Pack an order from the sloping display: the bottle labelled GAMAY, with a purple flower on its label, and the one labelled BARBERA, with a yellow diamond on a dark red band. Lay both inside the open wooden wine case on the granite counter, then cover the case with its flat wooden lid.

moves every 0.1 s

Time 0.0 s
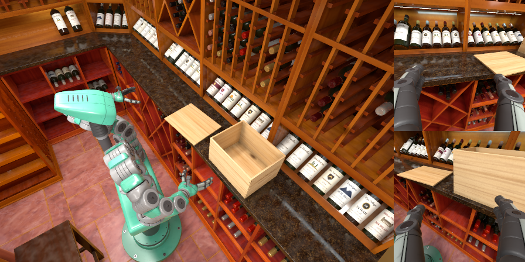C548 R503759409542535584591491459126t500425646i512574647m488574647e432694375 L394759573590521539539503408126t500575645i512426647m488426647e331714490

Lt500499500i500501500m500501500
L506498503499500501500t500494500i500506500m500506500
L515494507498501503500t500488500i500512500m500512500
L527490512496501505500t500489500i500511500m500511500
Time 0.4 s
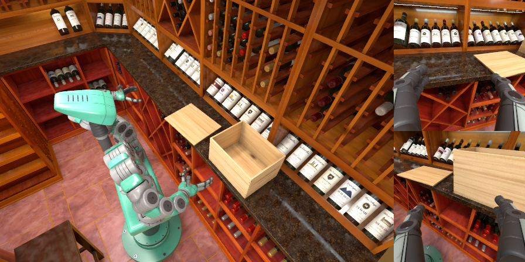C548 R503759409542535584591491459126t500425646i512574647m488574647e432694375 L398757575589525538538502408113t500566646i512435647m488435647e333712492

L536487516495501506500t500491500i500511500m500511500
L542485517495501507500t500493500i500511500m500511500
L544485515495500507500t500494500i500511500m500511500e540470519
L545485514496499507500t500494500i500509500m500509500e543471515
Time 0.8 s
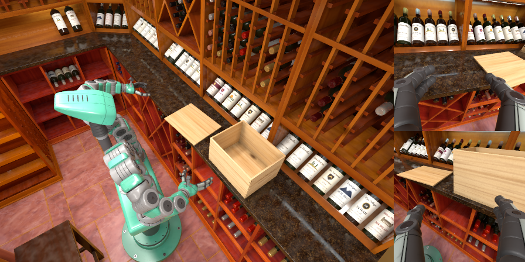C548 R503759409542535584591491459126t500425646i512574647m488574647e432694375 L415752582587537534537498407091t500557646i512448647m488448647e346701501

L546486512496499507500t500494500i500504500m500504500e542475511
L548486510496498506500t500493500i500503500m500503500e540479509
L550487507497498506500t500495500i500507500m500507500e542480506
L551487506497498506500t500502500i500501500m500501500
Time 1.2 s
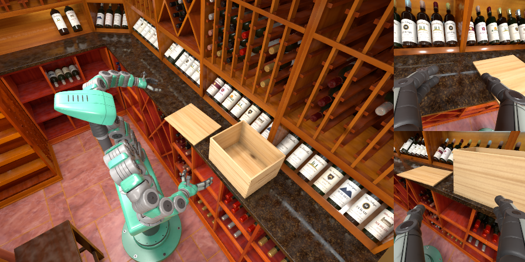C548 R503759409542535584591491459126t500425646i512574647m488574647e432694375 L435747586582547532538497408078t500550646i512454647m488454647e363690506

L553487505498497506500t500498500
L555487503498496505500
L556488499499496505500
L555490499499496505500
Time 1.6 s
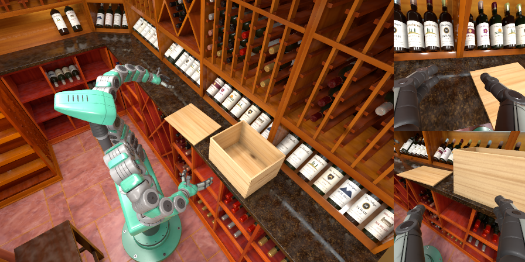C548 R503759409542535584591491459126t500425646i512574647m488574647e432694375 L457742587576555534542497409079t500549646i512453647m488453647e383684506

L556492497500495504500
L556494495500495503500e552499487
L556495493501495502500e552503484
L555498493502495502500
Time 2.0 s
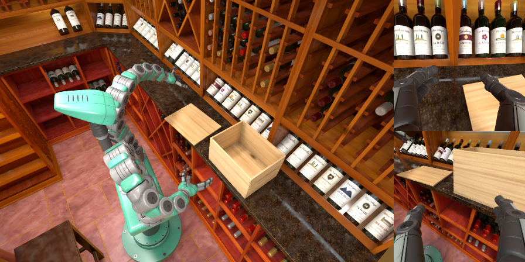C548 R503759409542535584591491459126t500425646i512574647m488574647e432694375 L480740585571559539548499412079t500549646i512452647m488452647e406683502

L555499491502495502500
L556501489503495501500
L556503489503494500500
L555506489504494500500
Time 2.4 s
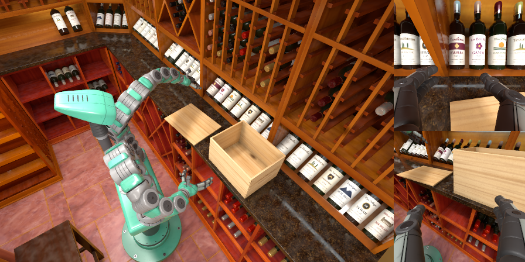C548 R503759409542535584591491459126t500425646i512574647m488574647e432694375 L503740581566559546555503417079t500549646i512452647m488452647e426688495

L555509490505495499500
L555510490505495498500
L551512492505495497500
L546514493505495497500e538531486
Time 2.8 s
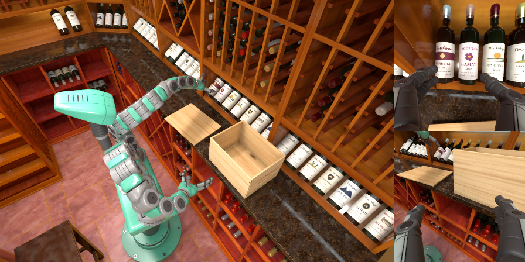C548 R503759409542535584591491459126t500425646i512574647m488574647e432694375 L525745578563555554561508421079t500549646i512452647m488452647e444699488

L537512494504497497500
L527509497504498498500
L514506500
hold
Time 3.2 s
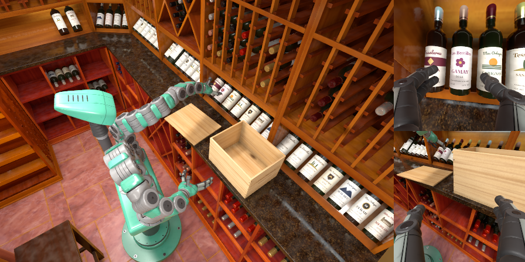C548 R503759409542535584591491459126t500425646i512574647m488574647e432694375 L534748577563551559563510423079t500549646i512452647m488452647e453707485

hold
L500500500
hold
L501501501
L506505506
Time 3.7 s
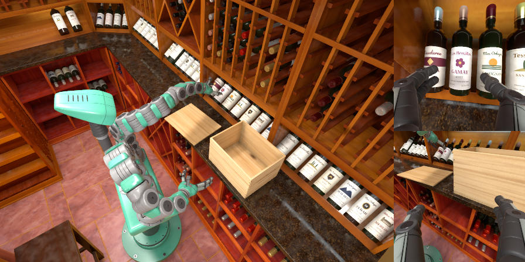C548 R503759409542535584591491459126t500425646i512574647m488574647e432694375 L535748577563551558563510423079t500549646i512452647m488452647e453707485

L513510512
L520514517
L525516519
L526516521
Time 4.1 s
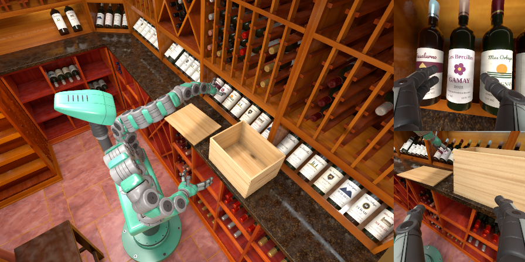C548 R503759409542535584591491459126t500425646i512574647m488574647e432694375 L543754584563552558563510423079t500549646i512452647m488452647e459710493

L525517521
L521513516
L516509511
L512508509500501499500
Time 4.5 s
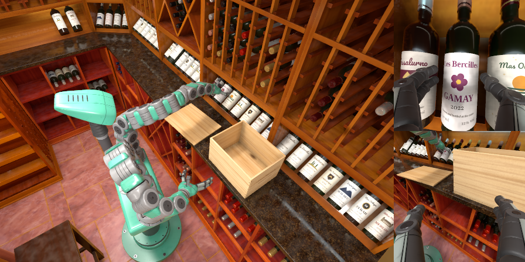C548 R503759409542535584591491459126t500425646i512574647m488574647e432694375 L551760591563552558563510423079t500549646i512452647m488452647e465715502

L510506506
L509505505
L508504504
L505504503e503500506
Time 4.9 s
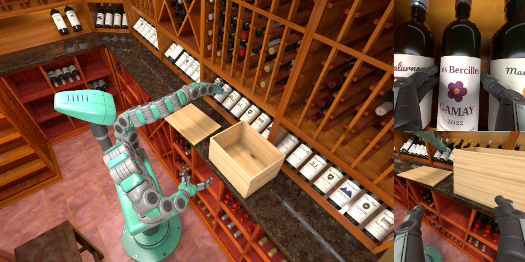C548 R503759409542535584591491459126t500425646i512574647m488574647e432694375 L554762593564551558563509423077t500547646i512452647m488453647e467717506

Le501498503
L501502501t500503499
hold
hold
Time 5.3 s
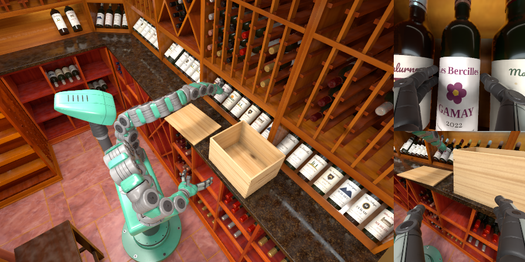C548 R503759409542535584591491459126t500425646i512574647m488574647e432694375 L555762593564551558563510423078t500548645i512452647m488453647e468716507

Lt500503500
Lt500499500i500502500m500502500
Lt500495500i500504500m500504500
Lt500495500i500504500m500505500
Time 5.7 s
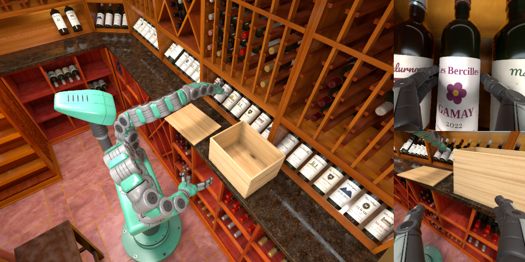C548 R503759409542535584591491459126t500425646i512574647m488574647e432694375 L555762593564551558563510423073t500546645i512455647m488456647e468716507

Li500505500m500505500
Lt500501500i500505500m500505500
Lt500500501i500500499m500500499
Lt500487499i500508499m500509499
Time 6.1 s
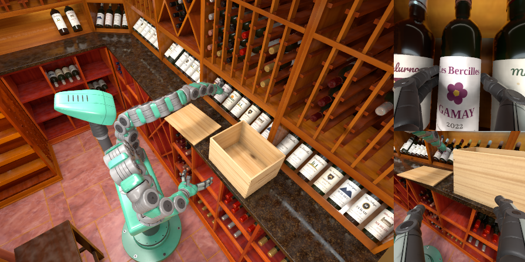C548 R503759409542535584591491459126t500425646i512574647m488574647e432694375 L555762593564551558563510423070t500544646i512457646m488457646e468716507

Lt500472495i500519498m500519498
Lt500462489i500529495m500529495
hold
Lt500462489i500530494m500531494
Lm500531493
hold
L499499500
L497493497499500501500
